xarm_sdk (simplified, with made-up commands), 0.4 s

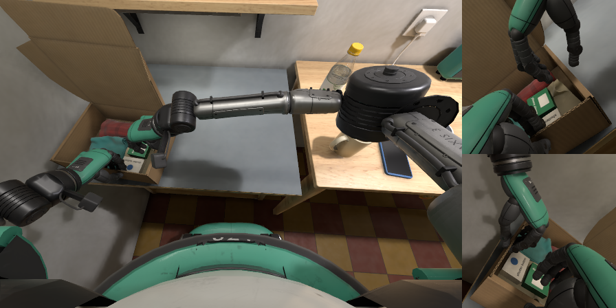R 364 231 102, 2 18 -98, 16 97 18, 33, tips 15 23 124, 21 71 125, 4 70 125, -12 70 122, -27 73 109. L 316 321 68, 14 -2 -99, -98 16 -15, 0, tips 16 -37 124, 21 -49 124, 5 -50 123, -13 -50 122, -28 -51 109. Base. Head 0 55. Camera 126 0 545, 46 0 -89, 0 -100 0
right.set_servo_cartesian([364.2, 231.3, 101.8, 169.7, -0.4, 170.6])
right.set_gripper_position(288)
right.move_thumb(15.2, 23.0, 124.3)
right.move_index(20.7, 70.7, 125.4)
right.move_middle(3.8, 70.5, 125.3)
right.move_ring(-12.2, 70.5, 121.7)
right.move_little(-27.5, 73.2, 109.5)
left.set_servo_cartesian([315.7, 321.3, 67.9, -171.6, 0.3, -99.3])
left.set_gripper_position(0)
left.move_thumb(15.6, -36.9, 123.6)
left.move_index(21.3, -49.2, 123.6)
left.move_middle(4.8, -50.3, 123.4)
left.move_ring(-13.0, -50.1, 122.4)
left.move_little(-27.5, -51.1, 109.3)
base.move(0.0, 0.0, 0.0)
head.move(0.1, 55.0)

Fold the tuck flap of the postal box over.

right.set_servo_cartesian([364.3, 231.4, 94.0, 169.7, -0.6, 170.5])
right.set_gripper_position(289)
right.move_thumb(15.2, 23.1, 124.3)
right.move_index(20.7, 70.1, 124.9)
right.move_middle(3.8, 70.4, 125.0)
right.move_little(-27.4, 73.4, 109.5)
left.set_servo_cartesian([316.3, 322.3, 62.6, -171.6, 0.1, -98.7])
left.move_thumb(19.7, -62.8, 112.6)
left.move_index(19.7, -37.5, 118.2)
left.move_middle(4.9, -47.4, 121.8)
left.move_ring(-12.5, -47.3, 121.4)
left.move_little(-25.4, -47.7, 107.9)
